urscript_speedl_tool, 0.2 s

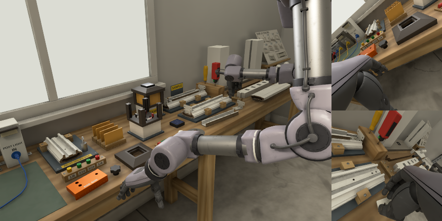R 351 429 1262, 0 100 -1, 36 1 93, 20, tips 15 30 124, 22 64 125, 5 64 125, -11 40 66, -27 38 59. L -84 519 572, 0 100 0, 85 0 -53, 96, tips 15 12 123, 26 -105 124, 5 -106 125, -16 -106 122, -40 -102 103. Base. Camera 1264, -1 37 93, 100 4 0

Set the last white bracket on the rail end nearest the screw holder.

speedl(in_tool([-0.085, 0.085, 0.012, -0.01, 0.02, 1.22]), a=5) # right
rq_move(204) # right
set_thumb([0.000, 0.000, 0.000]) # right
set_index([0.000, 0.000, 0.000]) # right
set_middle([0.000, 0.000, 0.000]) # right
set_ring([0.000, 0.000, 0.000]) # right
set_little([0.000, 0.000, 0.000]) # right
speedl(in_tool([0.000, 0.000, 0.000, 0.00, 0.00, 0.00]), a=5) # left
rq_move(0) # left
set_thumb([0.000, 0.000, 0.000]) # left
set_index([0.000, 0.000, 0.000]) # left
set_middle([0.000, 0.000, 0.000]) # left
set_ring([0.000, 0.000, 0.000]) # left
set_little([0.000, 0.000, 0.000]) # left
set_base([0.000, 0.000, 0.00])
